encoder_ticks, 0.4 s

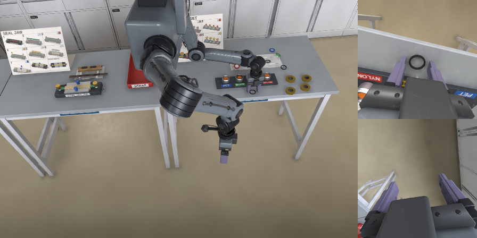R joints -40 122 7 130 -47 -3 142, 322 -382 234, 0 0 -100, 0 -100 0, 94. L joints 12 2 1 76 -33 -87 -46, 492 226 19, 1 0 -100, -98 -22 -1, 50. Torso joints 605. Base. Camera 283 -1056 1265, -14 62 -77, 99 14 -6
1592,3432,2131,3522,1516,2019,3664,94,2185,2073,2056,2911,1673,1064,1529,50,605,0,0,2048

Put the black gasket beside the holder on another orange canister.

1592,3432,2131,3522,1516,2019,3664,94,2193,2071,2059,2890,1674,1065,1526,34,605,0,0,2048
